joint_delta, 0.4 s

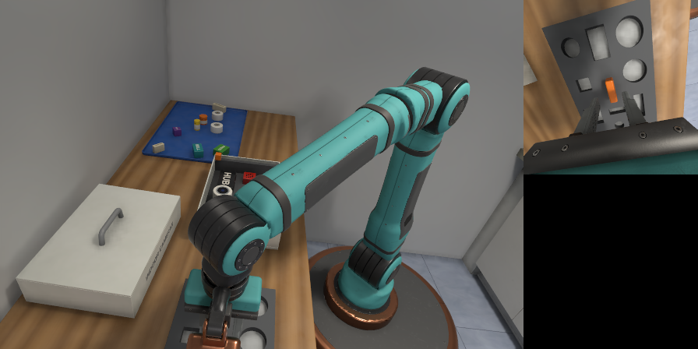R joints -57 6 98 0 76 -45, 412 548 909, 0 0 -100, -98 -21 0, 40. Base. Camera 322 850 1442, 16 -82 -55, -96 -26 12

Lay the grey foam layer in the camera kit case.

R500505528500467500500 B500500500
